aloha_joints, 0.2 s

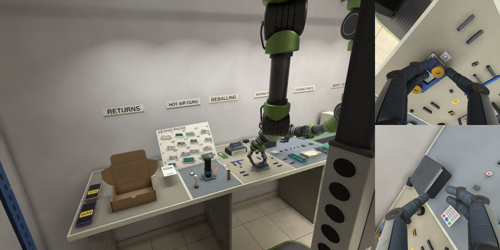R joints 22 -9 71 106 -43 24, 532 -299 893, 75 -13 -65, -55 -67 -50, 32, tips 0 -25 145, 12 24 146, -12 24 146. L joints -43 -3 75 -42 -73 -82, 379 36 833, 0 0 -100, 75 66 0, 30, tips 0 24 145, 12 -23 147, -12 -23 147. Torso joints 830. Base. Camera -428 755 1411, 91 -30 -28, -32 -94 -7
[-0.758, -0.044, 1.309, -0.734, -1.281, -1.434, 0.24, 0.000, 0.024, 0.145, 0.012, -0.023, 0.147, -0.012, -0.023, 0.147, 0.377, -0.160, 1.246, 1.858, -0.746, 0.420, 0.26, 0.000, -0.025, 0.145, 0.012, 0.024, 0.146, -0.012, 0.024, 0.146, 0.830, 0.000, 0.000, 0.000]

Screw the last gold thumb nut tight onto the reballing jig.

[-0.755, -0.036, 1.300, -0.735, -1.278, -1.435, 0.25, 0.000, 0.025, 0.145, 0.012, -0.023, 0.147, -0.012, -0.024, 0.147, 0.378, -0.159, 1.245, 1.858, -0.747, 0.420, 0.25, 0.000, -0.025, 0.146, 0.012, 0.024, 0.146, -0.012, 0.024, 0.146, 0.830, 0.000, 0.000, 0.000]
